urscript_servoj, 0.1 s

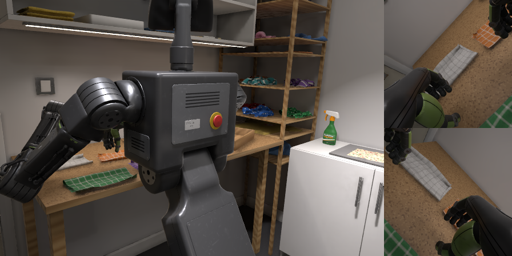R joints 47 14 -49 103 22 -93 41, 516 -22 95, 1 0 -100, 98 21 1, 42, tips 15 18 124, 21 75 125, 4 75 125, -13 76 122, -28 77 109. L joints 36 30 -29 109 33 -88 23, 524 172 96, 1 0 -100, -97 24 -1, 42, tips 15 -19 125, 21 -75 125, 4 -75 125, -13 -76 121, -28 -77 109. Torso joints 463. Base. Camera -575 488 453, 73 -65 -22, -66 -75 3
servoj([0.8162, 0.2468, -0.8492, 1.7974, 0.3783, -1.6194, 0.7204]) # right
rq_move(144) # right
set_thumb([0.015, 0.018, 0.124]) # right
set_index([0.021, 0.075, 0.125]) # right
set_middle([0.004, 0.075, 0.125]) # right
set_ring([-0.013, 0.076, 0.122]) # right
set_little([-0.028, 0.077, 0.109]) # right
servoj([0.6351, 0.5225, -0.5064, 1.9037, 0.5688, -1.5307, 0.3979]) # left
rq_move(144) # left
set_thumb([0.015, -0.019, 0.125]) # left
set_index([0.021, -0.075, 0.125]) # left
set_middle([0.004, -0.075, 0.125]) # left
set_ring([-0.013, -0.076, 0.121]) # left
set_little([-0.028, -0.077, 0.109]) # left
set_torso([0.463])
set_base([0.000, 0.000, 0.0000])

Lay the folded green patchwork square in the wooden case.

servoj([0.7542, 0.2785, -0.8782, 1.9243, 0.3507, -1.6706, 0.7774]) # right
set_middle([0.005, 0.075, 0.125]) # right
servoj([0.5387, 0.5644, -0.4984, 2.0387, 0.5582, -1.5461, 0.4415]) # left
rq_move(145) # left
set_middle([0.004, -0.076, 0.125]) # left
set_little([-0.027, -0.077, 0.109]) # left
set_base([0.000, 0.000, 0.0002])
